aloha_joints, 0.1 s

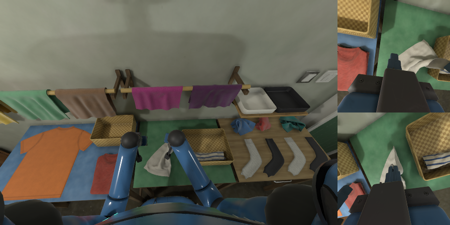R joints -30 -1 118 -10 -94 42, 457 -43 970, 41 4 -91, -22 -96 -14, 2. L joints -13 -7 124 -3 -93 12, 457 139 971, 41 -4 -91, -2 -100 3, 0. Torso joints 765. Base. Head -3 52. Camera 106 -4 1684, 62 -3 -78, -5 -100 0
[-0.235, -0.118, 2.156, -0.057, -1.620, 0.207, 0.00, -0.523, -0.022, 2.055, -0.174, -1.644, 0.731, 0.02, 0.765, 0.000, 0.000, 0.000, -0.053, 0.900]

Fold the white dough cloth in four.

[-0.235, -0.117, 2.155, -0.056, -1.620, 0.203, 0.02, -0.525, -0.022, 2.054, -0.176, -1.646, 0.718, 0.00, 0.765, 0.000, 0.000, 0.000, -0.053, 0.900]
